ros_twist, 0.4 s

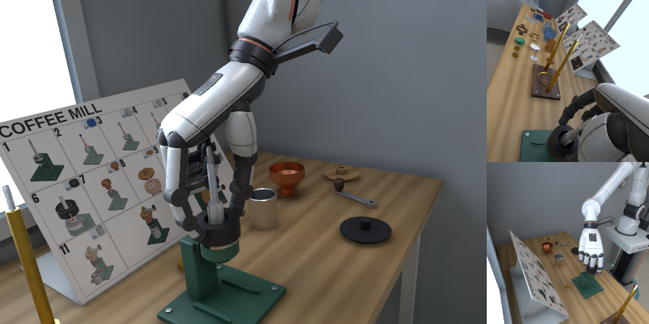R 560 258 929, -7 4 -100, 44 90 0, 26, tips 3 35 177, 38 102 178, 9 63 100, -14 58 89, -31 58 79. Base. Camera 230 577 1168, 62 -70 -35, -77 -64 -8

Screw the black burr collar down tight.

twist: {linear: {x: 0.000, y: 0.000, z: 0.000}, angular: {x: 0.00, y: 0.00, z: 0.00}}
gripper: {position: 0.018}
thumb: {thumb_x: 0.025, thumb_y: -0.016, thumb_z: -0.001}
index: {index_x: -0.028, index_y: 0.017, index_z: 0.002}
middle: {middle_x: 0.000, middle_y: 0.000, middle_z: 0.000}
ring: {ring_x: 0.000, ring_y: 0.000, ring_z: 0.000}
little: {little_x: 0.000, little_y: 0.000, little_z: 0.000}
cmd_vel: {linear: {x: 0.000, y: 0.000}, angular: {z: 0.000}}
